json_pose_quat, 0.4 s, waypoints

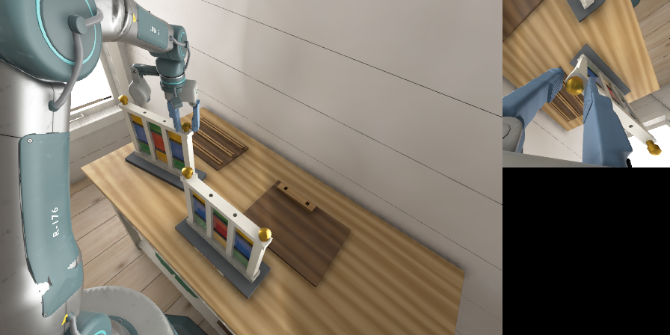R 540 276 1017, 1 0 -100, -56 83 -1, 38. Base. Camera 141 -202 1500, 60 32 -73, 56 -82 11
{"arm": {"position": [0.540, 0.276, 1.017], "rotation": [0.006, -0.294, 0.956, -0.002], "gripper": 0.038}, "base": [0.000, 0.000, 0.000]}

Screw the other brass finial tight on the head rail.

{"arm": {"position": [0.532, 0.261, 1.017], "rotation": [0.004, -0.712, 0.702, -0.002]}}
